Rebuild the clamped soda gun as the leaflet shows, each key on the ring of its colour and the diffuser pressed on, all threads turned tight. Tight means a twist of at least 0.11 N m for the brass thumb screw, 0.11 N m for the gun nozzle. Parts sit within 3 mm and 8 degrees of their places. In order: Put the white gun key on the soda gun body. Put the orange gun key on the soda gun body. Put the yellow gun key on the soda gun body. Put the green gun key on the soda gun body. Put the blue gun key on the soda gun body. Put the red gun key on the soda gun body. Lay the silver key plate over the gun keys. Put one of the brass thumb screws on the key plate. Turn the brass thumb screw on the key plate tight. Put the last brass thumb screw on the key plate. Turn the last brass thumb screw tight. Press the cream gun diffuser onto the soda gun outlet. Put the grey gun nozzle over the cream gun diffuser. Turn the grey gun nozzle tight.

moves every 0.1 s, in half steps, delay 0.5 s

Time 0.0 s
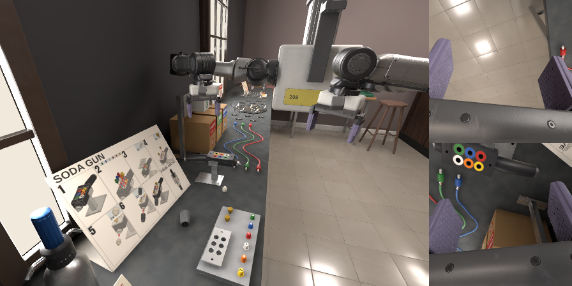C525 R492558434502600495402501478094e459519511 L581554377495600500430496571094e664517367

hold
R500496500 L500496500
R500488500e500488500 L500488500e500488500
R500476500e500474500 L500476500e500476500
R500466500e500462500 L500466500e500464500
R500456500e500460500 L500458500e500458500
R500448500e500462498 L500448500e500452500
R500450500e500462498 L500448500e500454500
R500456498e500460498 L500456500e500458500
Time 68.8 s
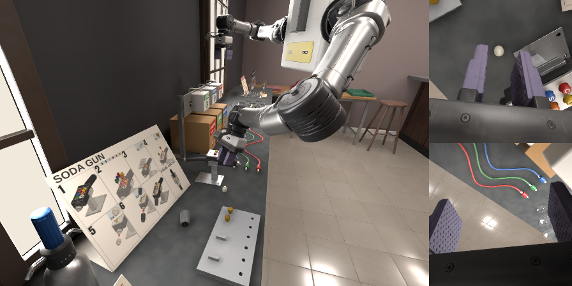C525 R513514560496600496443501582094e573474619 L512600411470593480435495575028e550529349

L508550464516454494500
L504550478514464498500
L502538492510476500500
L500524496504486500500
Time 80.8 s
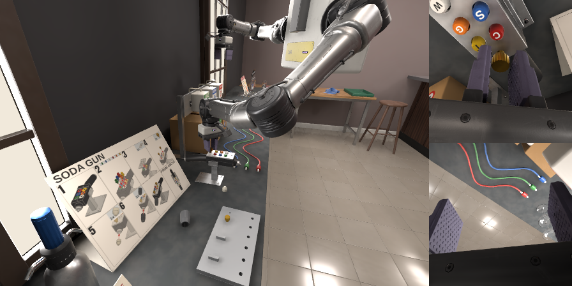C525 R513514560496600496443501582094e573474619 L498599442500600500418500442022e538537373

L500500500500392500500
L500502500500392500500
L500502500500394500500
L500500500500394500500e530530526
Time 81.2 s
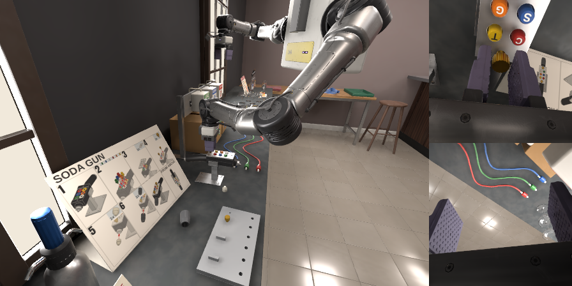C525 R513514560496600496443501582094e573474619 L498599442500600500487500401022e544544375

L500500500500392502500
L500500500500392502500
L502500502500394500500e530530538
L500500502500394500500
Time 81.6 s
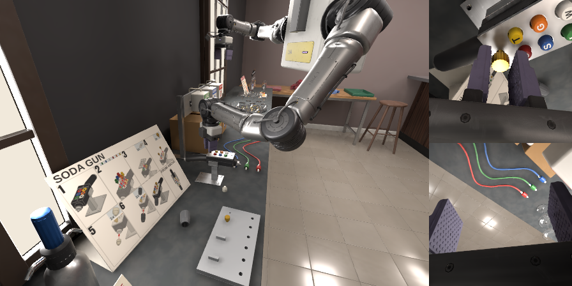C525 R513514560496600496443501582094e573474619 L498599442500600500563500423022e550552380

L498500500500400500500
L500500500500438500500
L500500500
hold
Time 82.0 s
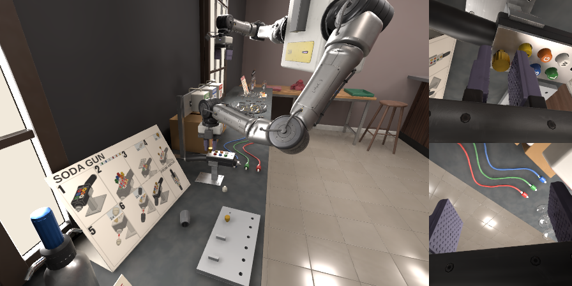C525 R513514560496600496443501582094e573474619 L498599442500600500600500493022e558559387

L500500500498500500489
hold
hold
hold
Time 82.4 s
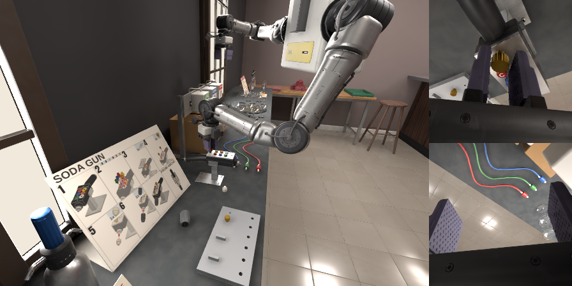C525 R513514560496600496443501582094e573474619 L498599442500600501582499557022e564564395

hold
hold
L500500500500500500493
hold
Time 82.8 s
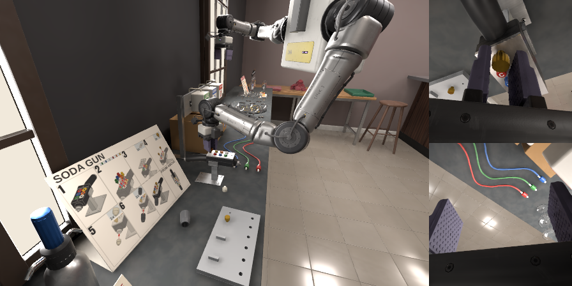C525 R513514560496600496443501582094e573474619 L498599442500600499581500558022e564564395

hold
L500500500500546500500e484486472
L500500500500592500500
L500500500500606500500
L500500500500608500500e466468456
L500500500500608500500
L500500500500608500500
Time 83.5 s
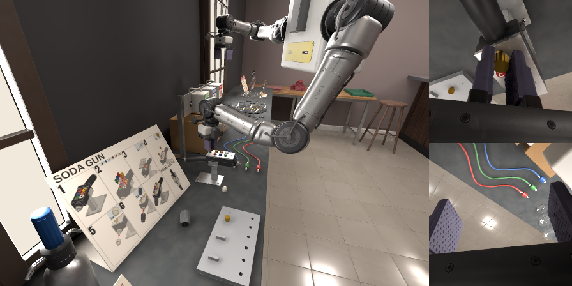C525 R513514560496600496443501582094e573474619 L498599442500600499584500554016e564564395

L500500500500606500500
L500500500500606500500e466464472
L500500500500608500500
L500500500500608500500
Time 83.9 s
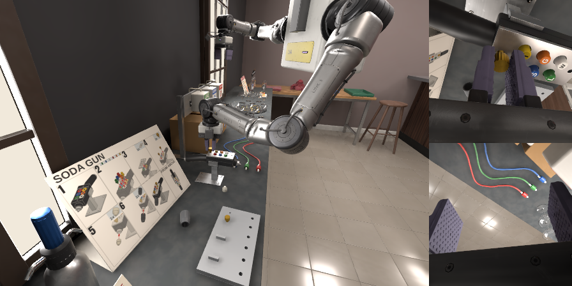C525 R513514560496600496443501582094e573474619 L498599442500600500597500477016e557558386

L500500500498608500500
L500500500498608500500
L500500500500606500500e468464486
L500500500500606500500
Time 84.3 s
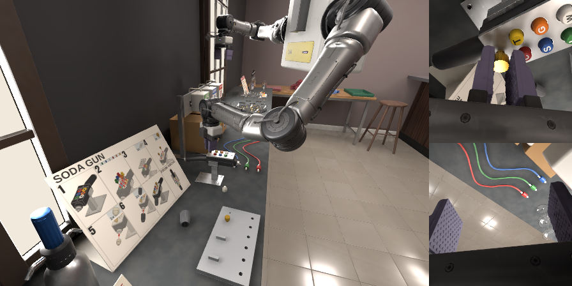C525 R513514560496600496443501582094e573474619 L498599442500600500550500413016e550551379

L500500500500608500500
L500500500500608500500
L500500500500608500500
L500500500498606500500
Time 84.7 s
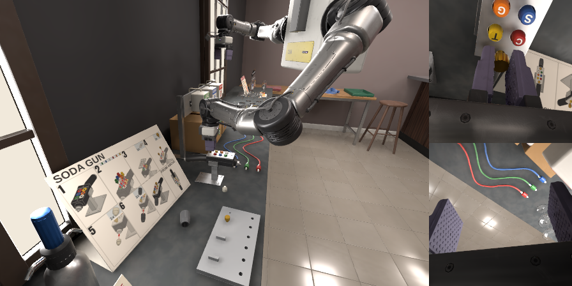C525 R513514560496600496443501582094e573474619 L498599442500600500470500404016e544544375

L500500500498606500500e474464498
L500500500500608500500
L500500500500608500500
L500500500500608500500
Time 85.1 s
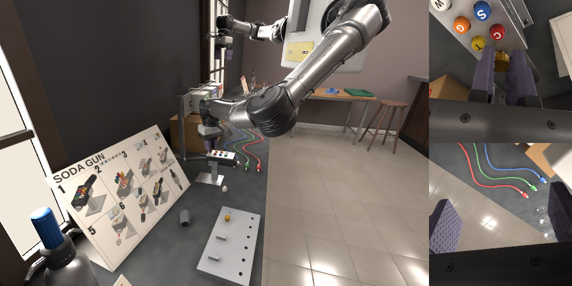C525 R513514560496600496443501582094e573474619 L498599442500600500410500456016e538536373

L500500500500608500500
L500500500500608500500
L500500500500606500500
L500500500500606500500e478468508
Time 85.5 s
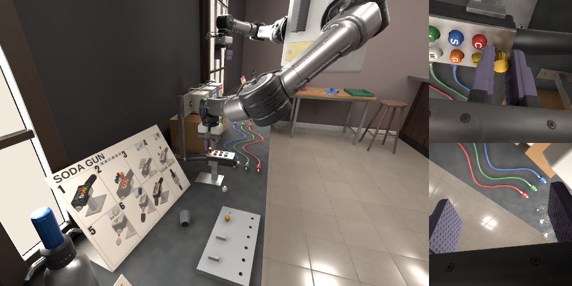C525 R513514560496600496443501582094e573474619 L498599442500600500407500536016e532529372

L500500500500608500500
L502500500500600500510
L502500500500562500506
L500500500500522500500
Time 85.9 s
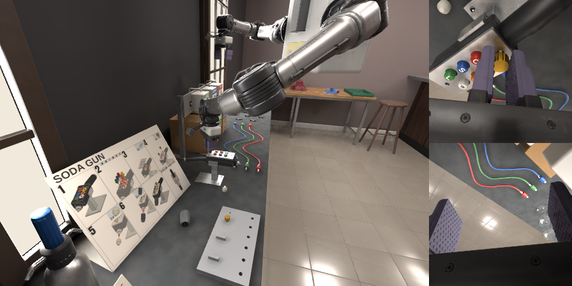C525 R513514560496600496443501582094e573474619 L498599442500600500462500593016e528523372

hold
L498498500500492500500
L500498500500454500500
L502500500500414500500
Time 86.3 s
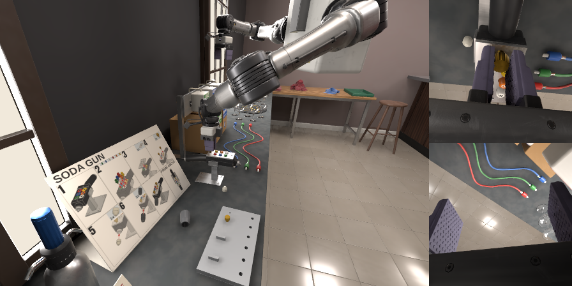C525 R513514560496600496443501582094e573474619 L498599442500600500535500594016e524517374

L502502500500396500500
L500500500500392500500
L500500500500392500500e516524496
L500502500500394500500
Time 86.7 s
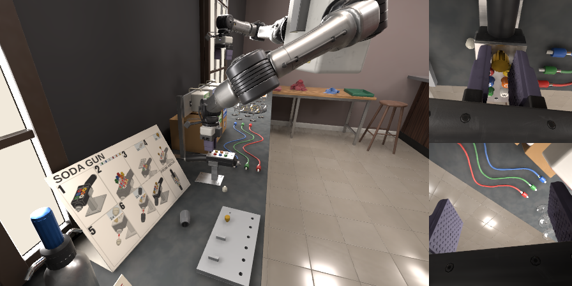C525 R513514560496600496443501582094e573474619 L498599442500600500533500594022e524516374

L498500500498392500500
L500500500498392500500
L500500500500392500500
L500502500500394502500
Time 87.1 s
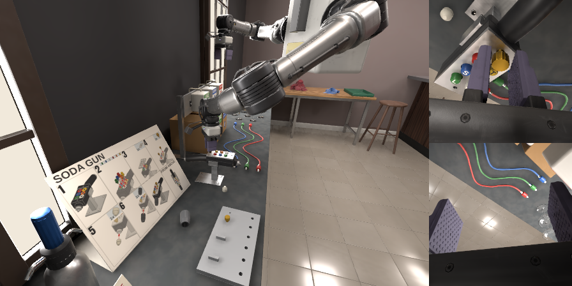C525 R513514560496600496443501582094e573474619 L498599442500600500457500590022e528522373

L500502500500394502500e518526502
L500500502500392500500
L500498500500392500500
L502500500500392500500
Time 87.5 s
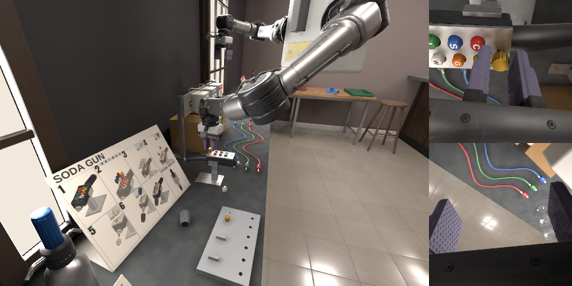C525 R513514560496600496443501582094e573474619 L498599442500600500405500530022e532528372

L500502500500394500500
L500500500500394500500
L500500500500392500500e524530510
L500502500500392500500
